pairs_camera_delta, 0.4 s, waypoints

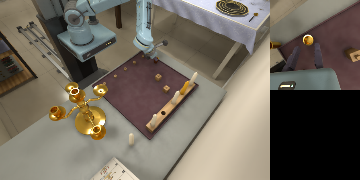R 125 -192 893, 44 29 85, 49 72 -49, 42. Camera 684, 2 -58 -82

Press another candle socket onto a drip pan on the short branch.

position x=+15 y=+8 z=+29
